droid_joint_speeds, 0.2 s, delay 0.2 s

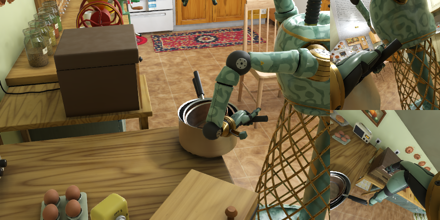R joints 163 -3 40 54 -30 -80 34, 414 -37 486, 0 0 -100, 100 0 0, 81, tips 13 -10 103, 18 89 104, 3 90 105. L joints 100 2 -21 83 -134 101 26, 238 157 117, -64 -28 -72, 21 83 -51, 0, tips 51 -84 64, 18 -36 66, 4 -38 64. Torso joints 678. Camera 432 1147 770, 8 -86 -51, -100 -7 -4

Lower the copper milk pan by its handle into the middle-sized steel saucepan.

[-0.01, -0.01, 0.00, -0.02, 0.00, -0.01, 0.00, 0.00, 0.000, 0.000, 0.000, 0.000, 0.000, 0.000, 0.000, 0.000, 0.000, 0.00, 0.01, 0.00, -0.01, 0.00, 0.00, 0.00, 1.00, -0.003, 0.001, -0.003, 0.009, -0.117, 0.079, 0.000, -0.122, 0.110, 0.000]
